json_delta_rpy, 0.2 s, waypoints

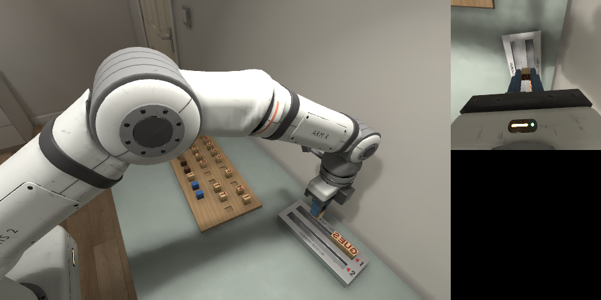R 736 -103 940, 1 0 -100, 100 7 1, 19. Base. Camera 360 -267 1417, 39 65 -65, 87 -50 1

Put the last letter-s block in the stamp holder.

{"arm": {"position": {"x": 15.0, "y": -30.4, "z": -10.2}, "rotation": {"roll": -0.1, "pitch": -0.1, "yaw": 0.6}, "grip": 0.08}, "base": {"forward": -0.2, "left": 0.0, "turn_left": 0.0}}
